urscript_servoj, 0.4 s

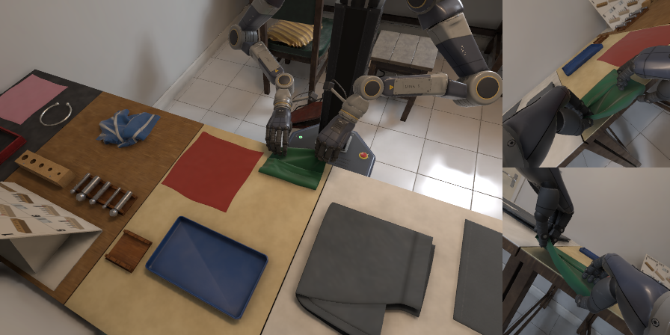R joints 80 34 -135 103 -57 -37 96, 464 -57 7, 57 25 -78, 78 15 61, 33, tips 15 21 125, 21 70 126, 4 69 126, -12 71 122, -28 74 109. L joints 54 49 -106 112 11 -58 59, 464 63 43, 17 -15 -97, -95 25 -20, 0, tips 14 -40 125, 22 -51 126, 4 -48 125, -12 -47 121, -28 -49 109. Torso joints 563. Base. Camera 1055 191 800, -49 -33 -81, -44 89 -9
servoj([1.3996, 0.5886, -2.3521, 1.7905, -0.9901, -0.6371, 1.6717]) # right
rq_move(167) # right
set_thumb([0.015, 0.021, 0.125]) # right
set_index([0.021, 0.070, 0.126]) # right
set_middle([0.004, 0.069, 0.126]) # right
set_ring([-0.012, 0.071, 0.122]) # right
set_little([-0.028, 0.074, 0.109]) # right
servoj([0.9486, 0.8607, -1.8498, 1.9530, 0.1869, -1.0055, 1.0270]) # left
rq_move(255) # left
set_thumb([0.014, -0.040, 0.125]) # left
set_index([0.022, -0.051, 0.126]) # left
set_middle([0.004, -0.048, 0.125]) # left
set_ring([-0.012, -0.047, 0.121]) # left
set_little([-0.028, -0.049, 0.109]) # left
set_torso([0.563])
set_base([0.000, 0.000, 0.0000])

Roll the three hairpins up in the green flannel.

servoj([1.2946, 0.6353, -2.2654, 1.8521, -0.6983, -0.7044, 1.4719]) # right
rq_move(213) # right
set_thumb([0.015, 0.030, 0.125]) # right
set_index([0.021, 0.060, 0.126]) # right
set_middle([0.004, 0.059, 0.126]) # right
set_ring([-0.012, 0.061, 0.122]) # right
set_little([-0.028, 0.066, 0.109]) # right
set_thumb([0.017, -0.059, 0.118]) # left
set_index([0.020, -0.038, 0.121]) # left
set_middle([0.004, -0.045, 0.123]) # left
set_base([0.000, 0.000, 0.0001])
